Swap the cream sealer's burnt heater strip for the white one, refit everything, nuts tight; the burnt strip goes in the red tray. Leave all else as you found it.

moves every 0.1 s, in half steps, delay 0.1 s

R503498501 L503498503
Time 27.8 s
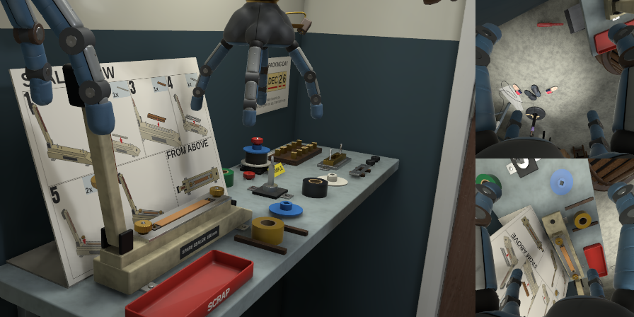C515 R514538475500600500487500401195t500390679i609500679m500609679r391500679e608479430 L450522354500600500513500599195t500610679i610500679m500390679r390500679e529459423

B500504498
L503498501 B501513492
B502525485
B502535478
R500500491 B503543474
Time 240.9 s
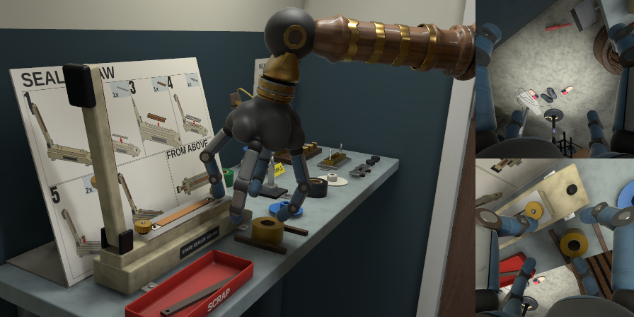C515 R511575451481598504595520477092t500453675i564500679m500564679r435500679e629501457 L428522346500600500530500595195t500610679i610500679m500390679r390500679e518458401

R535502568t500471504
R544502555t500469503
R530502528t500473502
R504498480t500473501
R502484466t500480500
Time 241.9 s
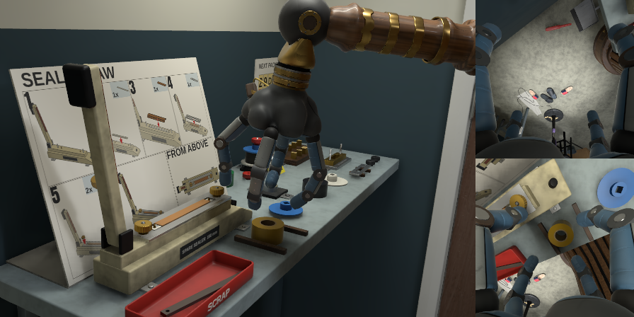C515 R518569452485599504594516471102t500434679i555500679m500556679r444500679e635500457 L428522346500600500530500595195t500610679i610500679m500390679r390500679e517458401

R457478517495506489500t500512500i488500500m500488500r513500500
R457482517495506489500t500512500i488500500m500488500r513500500
R455486516497504488500t500513500i488500500m500487500r513500500
R454490514497504488500t500513500i488500500m500487500r513500500
R459494512498504490500t500513500i488500500m500488500r506500500
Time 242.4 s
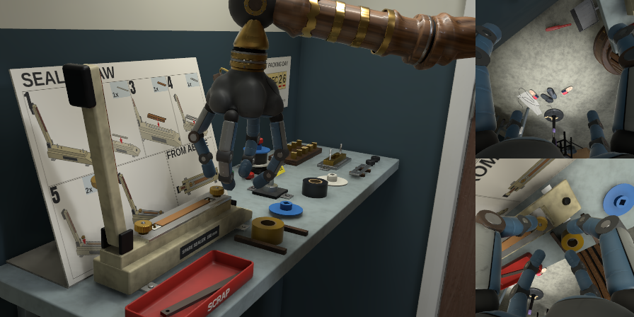C515 R506565457496600501594504466065t500453679i538500679m500537679r464500679e615501457 L428521348500600500530500595195t500610679i610500679m500390679r390500679e518458401

R467498510498502495500t500513500i495500500m500494500r506500500
R477500508499502498500t500513500i496500500m500496500
R487500506t500504498i493500497m500493497r509500497
Rt500511494i480500491m500481490r520500490
R501498502t500503499i497500499m500497499r503500499
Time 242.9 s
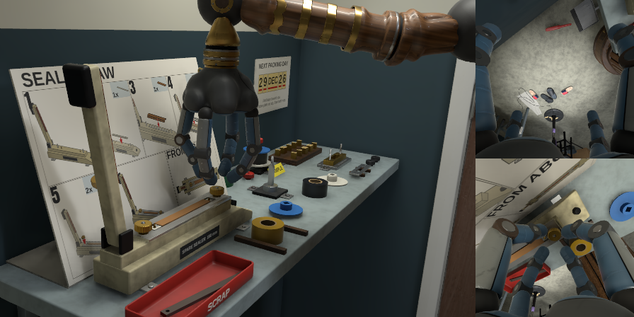C515 R498565459500600500593500464036t500470678i526500677m500525678r475500678e603500458 L428521347500600500530500595195t500610679i610500679m500390679r390500679e518458401

Rt500509498i493500497m500493497r507500497
R502498499t500512495i488500493m500488493r512500493
Rt500494503i511500504m500512504r488500504
hold
hold
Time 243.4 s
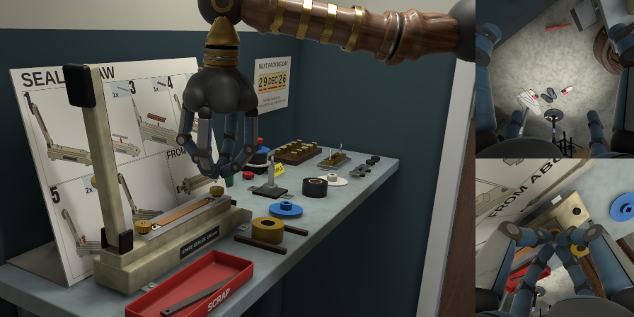C515 R498565459500600500593500464024t500476676i519500675m500519675r480500675e603500458 L428522347500600500530500595195t500610679i610500679m500390679r390500679e518458401

Rt500496501i507500502
R502500499t500499500r498500500
R502508499
R503514497
R504510498
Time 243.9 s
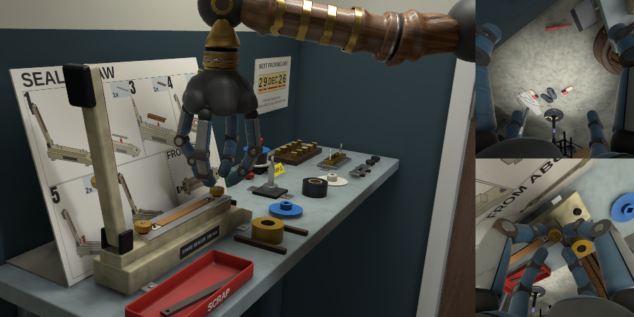C515 R498566459500600500593500464042t500469679i531500679m500530679r469500679e603500458 L428521347500600500530500595195t500610679i610500679m500390679r390500679e518458401

hold
hold
hold
R502508499
R502518499
R502520499
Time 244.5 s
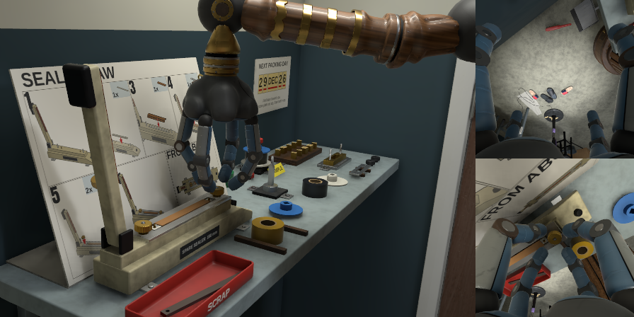C515 R498569459500600500593500464042t500469679i531500679m500531679r469500679e603500458 L428521347500600500530500595195t500610679i610500679m500390679r390500679e518458401

R502516499
R503510501
hold
hold
R502498499t500503500i497500500m500497500r502500500
Rt500506500i495500500m500495500r505500500
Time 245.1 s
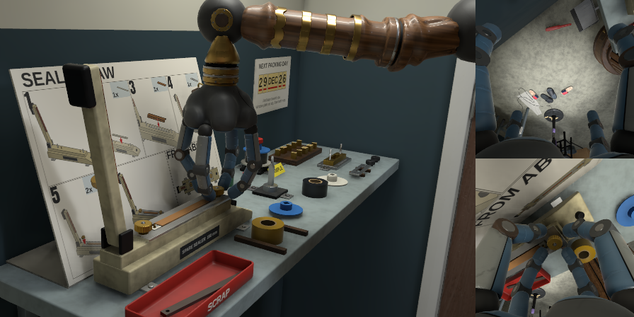C515 R498572459500600500593500464042t500469679i531500679m500531679r469500679e603500458 L428521347500600500530500595195t500610679i610500679m500390679r390500679e518458401

Ri495500500m500494500
Rt500506500i495500500m500494500r500499500
Rt500505500i495500500m500494500r499500500
Rt500506500i495500500m500494500
Rt500506500i494500500m500494500
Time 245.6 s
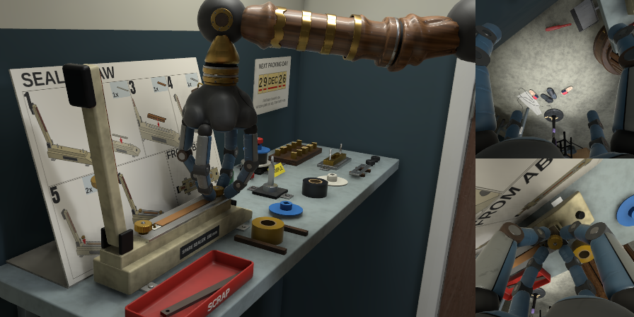C515 R498572459500600500593500464026t500478679i524500679m500523679r471500679e603500458 L428521347500600500530500595195t500610679i610500679m500390679r390500679e518458401

Rt500501500i494500500m500499500
Ri494500500m500499499
Rt500508496i492500496m500490495r508500497
Rt500513494i486500491m501482491r516500493
Rt500517491i480500486m501476486r523500488
R502500499500506500500
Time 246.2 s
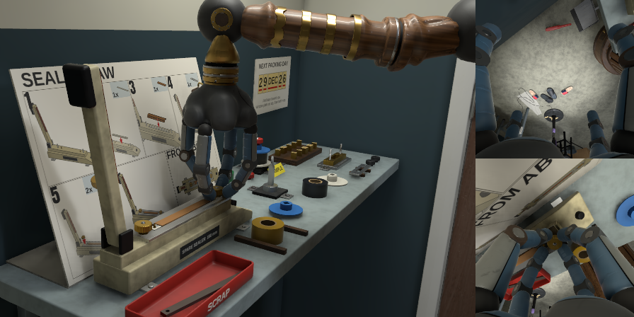C515 R498572459500600500593500464020t500481679i519500680m500521680r471500679e603500458 L428521347500600500530500595195t500610679i610500679m500390679r390500679e518458401

R503500501500540500500m499477487
R503500501502576499500t500515492i480501488r522499489
R503500501502590499500i480503488m497477487r522495489
R503500501502592499500r521492489
R502500499502592499500
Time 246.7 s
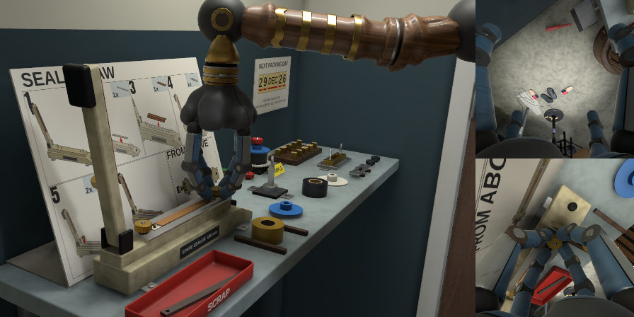C515 R498572459500600499567500426019t500482679i519498679m502520679r473505678e603500458 L428521347500600500530500595195t500610679i610500679m500390679r390500679e518458401

R499498498502592499500i481504489r511500494
R499498498500592500500
R499498498500592500500
R500498500500592500500
R500498500500592500500
